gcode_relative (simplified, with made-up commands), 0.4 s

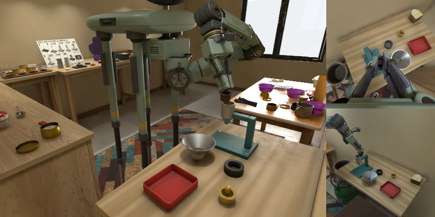R 551 -177 233, 47 -23 -85, -46 -89 -1, 11. Camera 814 -797 417, -60 70 -38, 76 65 -2

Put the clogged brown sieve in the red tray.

G91 G1 X-2.5 Y-86.9 Z-32.7 A0.2 B0.5 C-8.3 S0.4
